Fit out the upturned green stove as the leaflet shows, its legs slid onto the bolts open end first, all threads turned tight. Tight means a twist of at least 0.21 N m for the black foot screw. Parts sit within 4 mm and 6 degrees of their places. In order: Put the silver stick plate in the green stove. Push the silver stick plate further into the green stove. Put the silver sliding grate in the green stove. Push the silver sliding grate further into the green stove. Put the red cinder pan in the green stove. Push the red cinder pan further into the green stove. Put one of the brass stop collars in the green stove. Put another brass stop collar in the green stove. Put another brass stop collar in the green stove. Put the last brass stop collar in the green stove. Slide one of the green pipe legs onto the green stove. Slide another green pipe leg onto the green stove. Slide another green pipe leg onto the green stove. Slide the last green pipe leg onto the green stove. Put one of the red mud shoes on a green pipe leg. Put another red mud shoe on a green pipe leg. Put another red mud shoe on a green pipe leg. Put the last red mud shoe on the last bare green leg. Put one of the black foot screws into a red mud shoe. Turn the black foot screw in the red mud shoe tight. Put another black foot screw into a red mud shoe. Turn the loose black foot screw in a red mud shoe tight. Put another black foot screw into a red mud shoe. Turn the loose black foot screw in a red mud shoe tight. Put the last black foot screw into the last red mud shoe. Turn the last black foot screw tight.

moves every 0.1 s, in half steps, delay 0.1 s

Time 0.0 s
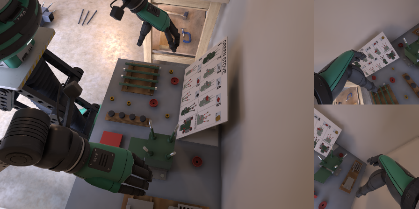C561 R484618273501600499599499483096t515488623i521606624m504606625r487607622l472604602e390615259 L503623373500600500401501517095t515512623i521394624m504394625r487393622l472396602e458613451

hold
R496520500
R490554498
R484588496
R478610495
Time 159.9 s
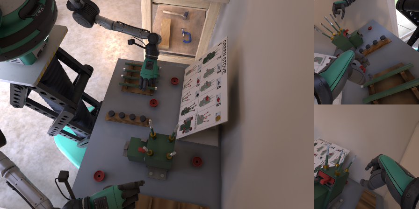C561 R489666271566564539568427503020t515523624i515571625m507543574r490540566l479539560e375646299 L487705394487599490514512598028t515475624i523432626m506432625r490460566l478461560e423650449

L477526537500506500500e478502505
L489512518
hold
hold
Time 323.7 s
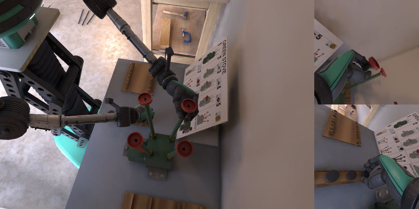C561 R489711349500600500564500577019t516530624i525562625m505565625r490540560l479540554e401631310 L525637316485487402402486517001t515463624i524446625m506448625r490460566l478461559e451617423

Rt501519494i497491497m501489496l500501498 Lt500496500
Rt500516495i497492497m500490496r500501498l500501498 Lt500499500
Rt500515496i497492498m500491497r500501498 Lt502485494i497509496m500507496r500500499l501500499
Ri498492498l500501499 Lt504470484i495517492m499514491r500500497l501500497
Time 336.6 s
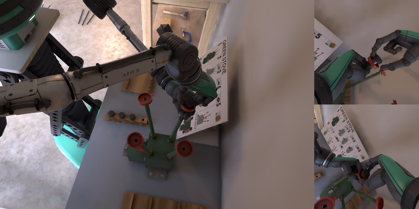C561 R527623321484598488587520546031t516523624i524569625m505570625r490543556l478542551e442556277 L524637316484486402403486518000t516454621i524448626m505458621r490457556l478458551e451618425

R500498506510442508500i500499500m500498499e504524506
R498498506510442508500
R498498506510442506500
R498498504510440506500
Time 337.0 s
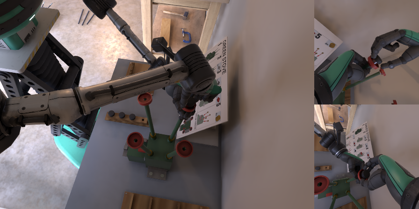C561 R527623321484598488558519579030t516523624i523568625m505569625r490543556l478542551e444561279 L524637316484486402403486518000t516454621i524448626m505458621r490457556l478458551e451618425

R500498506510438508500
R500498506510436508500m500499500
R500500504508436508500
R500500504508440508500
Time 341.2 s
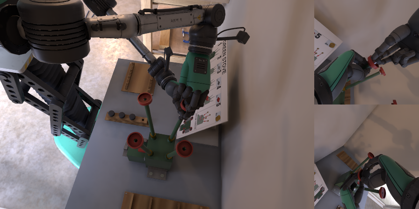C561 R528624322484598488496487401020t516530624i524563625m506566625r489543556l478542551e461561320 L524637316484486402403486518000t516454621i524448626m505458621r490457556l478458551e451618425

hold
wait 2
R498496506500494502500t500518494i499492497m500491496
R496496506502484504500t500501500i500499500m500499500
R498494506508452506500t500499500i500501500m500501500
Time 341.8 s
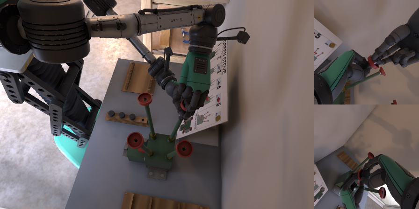C561 R528624322484598488500488401022t517529624i524564625m507567625r489543556l478542551e461560318 L524637316484486402403486518000t516454621i524448626m505458621r490457556l478458551e451618425

R498494506514420510500t499499500i499501500m500501500
R496496506516406512500t499499500i499502500m500502500e469452399
R496498506518402513500t499498500i500502500m500503500
R496498508518400513500t499497499i500503500
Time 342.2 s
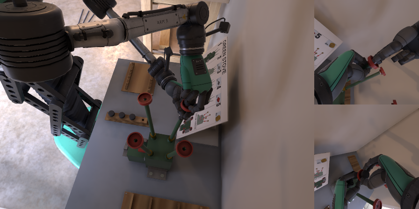C561 R528624322484598488553498415026t516526624i524567625m506569625r489543556l478542551e455552298 L524637316484486402403486518000t516454621i524448626m505458621r490457556l478458551e451618425

R498496508518398511500m500501500e453488411
R498496506518398511500m500499500e452494421
R496498506518398511500t500498500r500498504l501498503
R496498506518400511500t500499501r500499503l500499503
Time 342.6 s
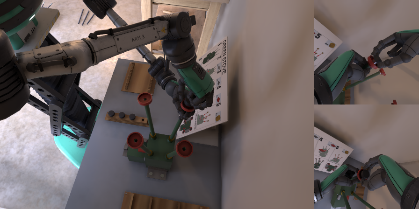C561 R528623322483598488596513476031t516524623i524569625m506570625r489543556l478542551e446551282 L524637316484486402403486518000t516454621i524448626m505458621r490457556l478458551e451618425

R500496506518404511500r500498507l500499503
R500498506518406511500
R500498506518408509500r500498503l500500502e496534494
R500496504516408510500r500500501
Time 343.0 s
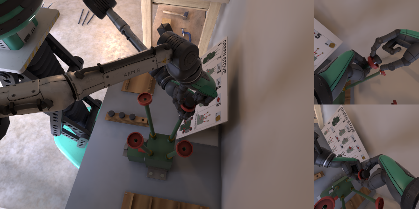C561 R527623322483598488586521546032t516523624i524569625m506570625r490541563l478541554e443558277 L524637316484486402403486518000t516454621i524448626m505458621r490457556l478458551e451618425

R502496504516406510500
R500500504518408511500l501500501
R500500506514420510500r500500501
R502500506512430508500t499501500l500500501
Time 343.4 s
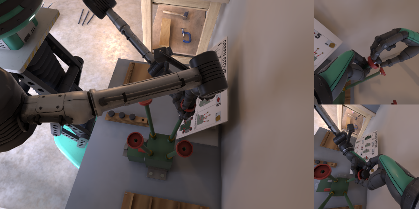C561 R527623321484598488535517592032t516523624i524569625m506570625r490541563l478541556e450566288 L524637316484486402403486518000t516454621i524448626m505458621r490457556l478458551e451618425

R500500506508442508500r500500502l500500502
R498498506504468504500
R498498506500490500500
R500498504498498500500r500500501l501499501
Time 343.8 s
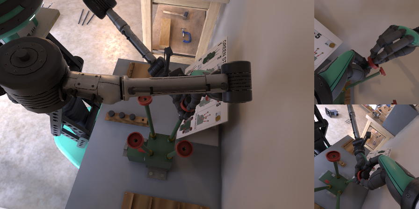C561 R527623321484598489503511599031t515524624i524569625m506570625r490541565l478541558e456567299 L524637316484486402403486518000t516454621i524448626m505458621r490457556l478458551e451618425

hold
R500498506
Rl500499501
hold
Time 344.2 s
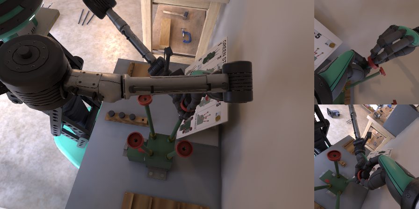C561 R527624321484598488502512599031t515524624i524569625m506570625r490541566l479540559e456567300 L524637316484486402403486518000t516454621i524448626m505458621r490457556l478458551e451618425

Rt500504500i500497500m500496500
R500498504498504500500t500505500i500496500m500495500
R500498504498508498500t500505500i500496500m500495500
R498498504498514498500t500499500i500496500m500499500
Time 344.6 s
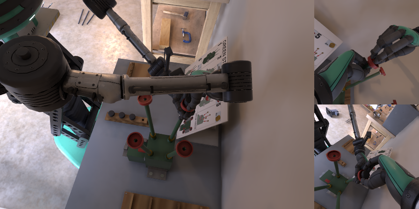C561 R528624321484598488505513599025t515526625i524566625m506567626r490541566l478539559e456567298 L524637316484486402403486518000t516454621i524448626m505458621r490457556l478458551e451618425

R498498504494528496500t500503499m500498499e481490451
R500498504490554494500t502520494i499493498m499489496r500500498l501500499
R498498506488576490500t504536486i498486495m499482492r500500497l501500497
R498498506486586488500t506542479i497480492m499477489e448468423
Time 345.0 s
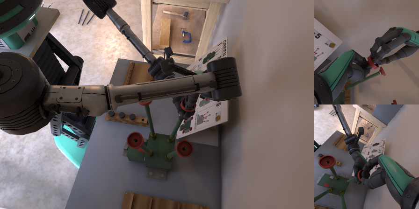C561 R527624321484598488548519586021t515530624i524564625m506567625r490540564l479539557e448565284 L524637316484486402403486518000t516454621i524448626m505458621r490457556l478458551e451618424

R498498506484590488500r500500497l501501497
R500498506484590488500i496480492m498476489r500500497l501501498
R500498508486590488500l501501498
R500498506486588488500t505538481r500500497l500500498
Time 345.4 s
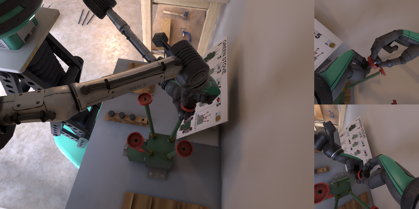C561 R527624322483598489592520534018t518532624i523564625m500564625r490540561l479540555e442556277 L524637316484486402403486518000t516454621i524448626m505458621r490457556l478458551e451618425

R500498504484592488500t502534484i498481493m504480491l500500498
R500498504482600489500t499533485m506482492r500501497l500500498
R500498504480608487500t498532486i498482493m505483492r500501497l500501498
R500498506478612487500t497530487i497484494m502483492
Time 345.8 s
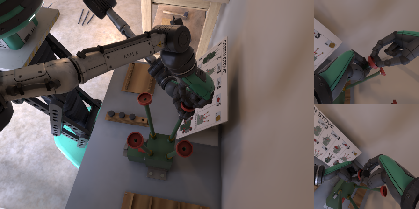C561 R528624322484598489594512469019t518530624i524564625m506566626r490541558l479540552e447551283 L524637316484486402403486518000t516454621i524448626m505458621r490457556l478458551e451618425

R500498506478612489500t497528488i497486495m500484493r500501498
R502498504480612489500t497527490i497487496m500485494l500501499
R500498504480608487500t498526490r500501499e545530605
R498496502482600489500i498489496r500501499e535526607
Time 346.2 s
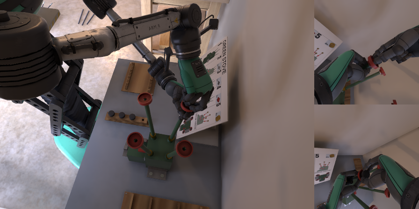C561 R528624322484598489540496409020t514529624i524563625m506566626r490542556l478542551e458556304 L524637316484486402403486518000t516454621i524448626m505458621r490457556l478458551e451618425

R496496504484590490500
R496496506488558494500
R496496506496522498500t501528489i497489496m500484493
Rt501530488i497488495m500483492
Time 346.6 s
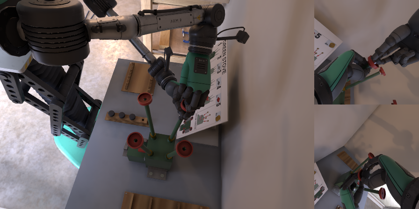C561 R529624321484598489496488401020t514529624i524563625m507566626r490543556l478542551e461561319 L524637316484486402403486518000t516454621i524448626m505458621r490457556l478458551e451618425

Rt502531487i497487495m499482492
R498496506500500500500
hold
hold
